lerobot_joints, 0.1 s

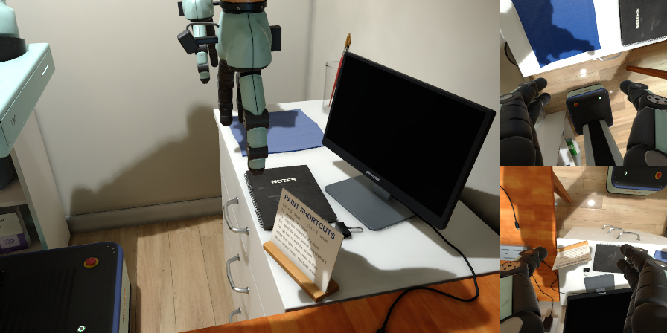R joints 28 29 15 91 -50 69 -109, 586 -452 432, 0 0 -100, 0 100 0, 129, tips 0 -77 177, 15 75 179, -15 75 179. L joints -28 43 -9 100 -25 46 99, 585 8 391, 7 -11 -99, -18 -98 9, 129, tips 0 77 177, 15 -74 178, -15 -74 178. Torso joints 537. Camera 475 -998 714, 18 84 -52, 98 -21 0
{"right_j1.pos": 28.4, "right_j2.pos": 29.1, "right_j3.pos": 14.7, "right_j4.pos": 91.0, "right_j5.pos": -50.3, "right_j6.pos": 69.3, "right_j7.pos": -108.8, "right_grip.pos": 85, "right_thumb_x.pos": 0.0, "right_thumb_y.pos": -76.8, "right_thumb_z.pos": 177.1, "right_index_x.pos": 15.2, "right_index_y.pos": 74.6, "right_index_z.pos": 178.6, "right_middle_x.pos": -15.2, "right_middle_y.pos": 74.6, "right_middle_z.pos": 178.6, "left_j1.pos": -28.1, "left_j2.pos": 42.9, "left_j3.pos": -8.6, "left_j4.pos": 100.1, "left_j5.pos": -25.4, "left_j6.pos": 46.0, "left_j7.pos": 99.2, "left_grip.pos": 85, "left_thumb_x.pos": 0.0, "left_thumb_y.pos": 77.0, "left_thumb_z.pos": 177.0, "left_index_x.pos": 15.2, "left_index_y.pos": -74.4, "left_index_z.pos": 178.4, "left_middle_x.pos": -15.2, "left_middle_y.pos": -74.4, "left_middle_z.pos": 178.4, "t1.pos": 537.2}

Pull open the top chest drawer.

{"right_j1.pos": 28.3, "right_j2.pos": 29.1, "right_j3.pos": 14.7, "right_j4.pos": 91.1, "right_j5.pos": -50.3, "right_j6.pos": 69.3, "right_j7.pos": -108.8, "right_grip.pos": 75, "right_thumb_x.pos": 0.0, "right_thumb_y.pos": -70.8, "right_thumb_z.pos": 176.6, "right_index_x.pos": 15.2, "right_index_y.pos": 64.5, "right_index_z.pos": 178.1, "right_middle_x.pos": -15.2, "right_middle_y.pos": 64.5, "right_middle_z.pos": 178.1, "left_j1.pos": -23.7, "left_j2.pos": 40.0, "left_j3.pos": -4.5, "left_j4.pos": 107.3, "left_j5.pos": -23.6, "left_j6.pos": 35.9, "left_j7.pos": 94.4, "left_grip.pos": 75, "left_thumb_x.pos": 0.0, "left_thumb_y.pos": 71.1, "left_thumb_z.pos": 177.0, "left_index_x.pos": 15.2, "left_index_y.pos": -64.0, "left_index_z.pos": 178.4, "left_middle_x.pos": -15.2, "left_middle_y.pos": -64.0, "left_middle_z.pos": 178.4, "t1.pos": 537.2}
